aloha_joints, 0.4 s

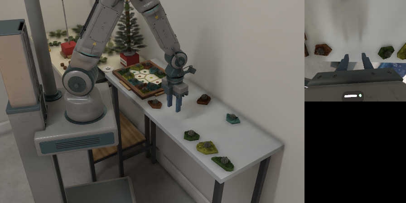R joints 15 22 14 133 -12 27 -18, 419 -14 850, 0 0 -100, 45 -89 0, 40. Torso joints 479. Camera 96 -1091 1621, 17 81 -55, 98 -21 -1
[0.262, 0.375, 0.251, 2.321, -0.203, 0.464, -0.317, 0.37, 0.479]

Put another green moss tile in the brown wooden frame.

[0.511, 0.459, 0.266, 2.168, -0.236, 0.541, -0.565, 0.37, 0.478]
